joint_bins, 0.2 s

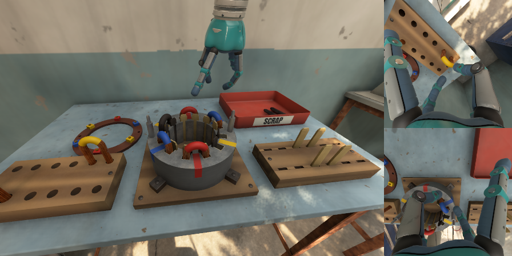R joints 85 31 -76 82 -97 81 16, 518 -64 1017, 13 4 -99, -61 -78 -12, 34, tips 0 -24 123, 95 0 110, 0 24 123, -93 0 111. L joints 65 95 -75 139 -92 73 -115, 292 353 1003, -1 0 -100, -100 -10 1, 22, tips 0 22 121, 96 0 109, 0 -14 121, -96 0 109. Torso joints 518. Base. Head 0 36. Camera 164 0 1128, 81 0 -58, 0 -100 0

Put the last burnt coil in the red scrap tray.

135 105 127 119 134 135 124 69 128 128 128 128 128 128 128 128 128 129 128 129 128 128 128 128 128 128 128 14 128 127 129 128 128 127 128 125 130 127 128 127 128 128 128 128 128 128
